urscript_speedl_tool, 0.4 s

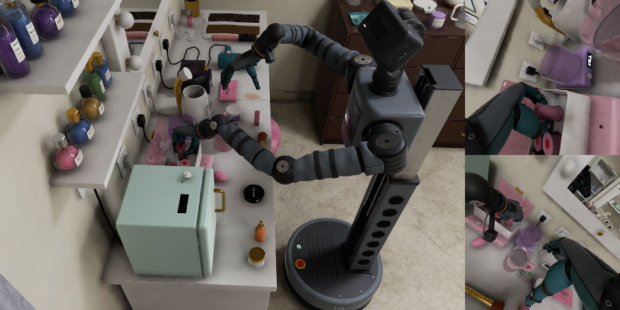R 31 784 1070, 0 100 0, -100 0 5, 96, tips 15 -12 123, 21 106 124, 4 106 125, -13 107 122, -28 104 102. L -177 937 910, -41 89 -19, 65 14 -75, 30, tips 15 -24 124, 24 -69 125, 7 -69 125, -10 -42 56, -22 -42 51. Camera 1052, 0 73 69, 100 0 0

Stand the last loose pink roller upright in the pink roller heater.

speedl(in_tool([0.000, 0.000, 0.000, 0.00, 0.00, 0.00]), a=5) # right
rq_move(0) # right
set_thumb([0.000, 0.000, 0.000]) # right
set_index([0.000, 0.000, 0.000]) # right
set_middle([0.000, 0.000, 0.000]) # right
set_ring([0.000, 0.000, 0.000]) # right
set_little([0.000, 0.000, 0.000]) # right
speedl(in_tool([0.026, 0.008, 0.052, 0.00, 0.00, 0.00]), a=5) # left
rq_move(214) # left
set_thumb([-0.002, 0.002, 0.002]) # left
set_index([0.000, 0.000, 0.000]) # left
set_middle([0.000, 0.000, 0.000]) # left
set_ring([-0.002, -0.003, 0.000]) # left
set_little([0.000, 0.000, 0.000]) # left
